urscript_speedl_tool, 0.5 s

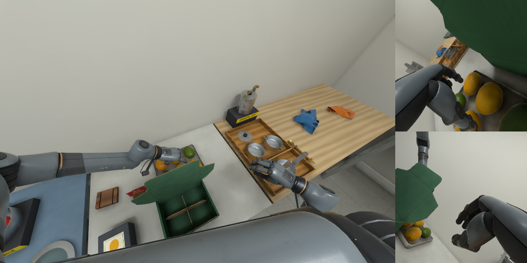R 247 545 230, -58 65 49, -56 -76 34, 22, tips 17 27 124, 25 66 125, 6 66 124, -13 40 67. L -112 649 321, 10 98 19, -98 13 -14, 59, tips 17 5 124, 28 -97 125, 6 -44 75, -13 -40 67. Base. Camera 769, 0 77 63, 100 0 0

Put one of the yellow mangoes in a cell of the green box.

speedl(in_tool([0.000, 0.000, 0.000, 0.00, 0.00, 0.00]), a=5) # right
rq_move(195) # right
set_thumb([0.000, 0.000, 0.000]) # right
set_index([0.000, 0.000, 0.000]) # right
set_middle([0.000, 0.000, 0.000]) # right
set_ring([0.000, 0.000, 0.000]) # right
speedl(in_tool([-0.123, 0.035, 0.019, 0.04, 0.06, 0.34]), a=5) # left
rq_move(99) # left
set_thumb([0.000, 0.000, 0.000]) # left
set_index([0.000, 0.000, 0.000]) # left
set_middle([0.000, 0.000, 0.000]) # left
set_ring([0.000, 0.000, 0.000]) # left
set_base([0.000, 0.000, 0.000])
